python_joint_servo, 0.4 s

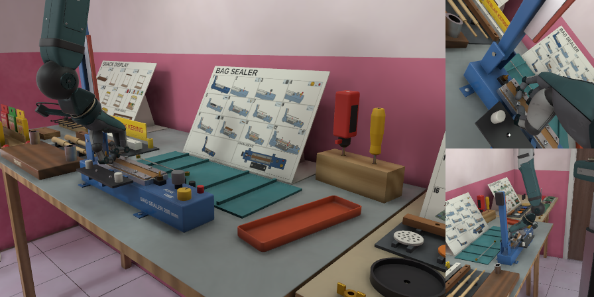R joints 40 83 113 -54 -6, 376 -252 868, -1 -7 -100, 81 -58 3, 1, tips 10 35 105, 26 57 108, 7 44 70. Torso joints 936. Base. Camera -498 -459 1138, 96 -5 -26, -6 -100 -1
arm.servo_j([0.702, 1.444, 1.964, -0.948, -0.099])
arm.gripper.move(0.001)
arm.move_thumb(0.010, 0.035, 0.105)
arm.move_index(0.026, 0.057, 0.108)
arm.move_middle(0.007, 0.044, 0.070)
torso.move(0.936)
base.move(0.000, 0.000, 0.000)

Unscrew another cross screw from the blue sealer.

arm.gripper.move(0.000)
arm.move_thumb(0.019, 0.039, 0.104)
arm.move_index(0.019, 0.053, 0.106)
arm.move_middle(0.007, 0.044, 0.069)
